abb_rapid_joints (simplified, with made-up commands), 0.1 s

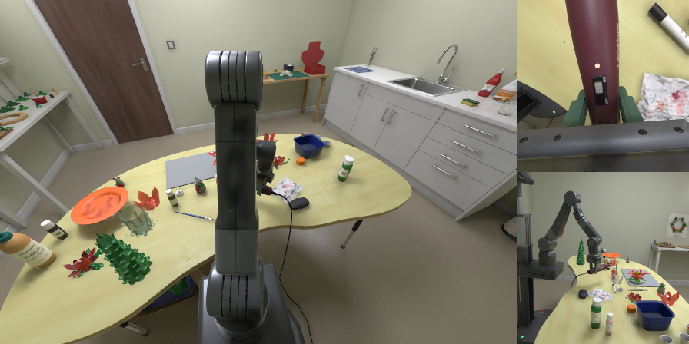R joints 13 38 98 6 42 -70, 480 -151 118, 5 6 -100, 79 -61 0, 40. Torso joints 448. Base. Camera -86 -18 738, 73 -15 -66, -20 -98 0
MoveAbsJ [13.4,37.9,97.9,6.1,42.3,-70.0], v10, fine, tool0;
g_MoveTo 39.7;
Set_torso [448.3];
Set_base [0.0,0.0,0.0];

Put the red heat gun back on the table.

MoveAbsJ [11.6,40.2,103.6,11.2,33.4,-71.5], v300, fine, tool0;
g_MoveTo 0.0;
